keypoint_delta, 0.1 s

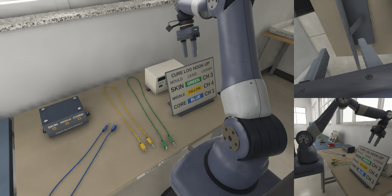R 204 381 747, 19 90 -39, -42 43 80, 56. Base. Camera 645, 0 66 75, 100 1 0

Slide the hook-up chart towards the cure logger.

R500501503505500502503501501 B500500500
